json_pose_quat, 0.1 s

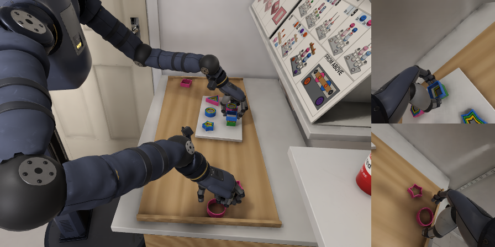R 478 -346 64, 0 0 -100, 99 -14 0, 74, tips 15 2 125, 24 91 125, 6 92 126, -10 40 66, -21 39 60. L 623 26 71, 0 0 -100, -96 28 0, 37, tips 15 -19 124, 24 -70 126, 6 -70 125, -10 -43 56, -22 -42 51. Base. Camera 336 -756 660, 10 78 -62, 99 -13 0
{"right": {"position": [0.478, -0.346, 0.064], "rotation": [0.000, -0.756, -0.654, -0.001], "gripper": 0.074, "thumb": [0.015, 0.002, 0.125], "index": [0.024, 0.091, 0.125], "middle": [0.006, 0.092, 0.126], "ring": [-0.010, 0.040, 0.066], "little": [-0.021, 0.039, 0.060]}, "left": {"position": [0.623, 0.026, 0.071], "rotation": [0.000, -0.602, 0.799, 0.000], "gripper": 0.037, "thumb": [0.015, -0.019, 0.124], "index": [0.024, -0.070, 0.126], "middle": [0.006, -0.070, 0.125], "ring": [-0.010, -0.043, 0.056], "little": [-0.022, -0.042, 0.051]}, "base": [0.000, 0.000, 0.000]}

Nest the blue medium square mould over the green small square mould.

{"right": {"gripper": 0.075}, "left": {"rotation": [0.002, -0.602, 0.798, -0.002], "gripper": 0.022, "thumb": [0.015, -0.032, 0.122], "index": [0.024, -0.064, 0.125], "middle": [0.006, -0.063, 0.123]}, "base": [0.000, 0.000, 0.001]}
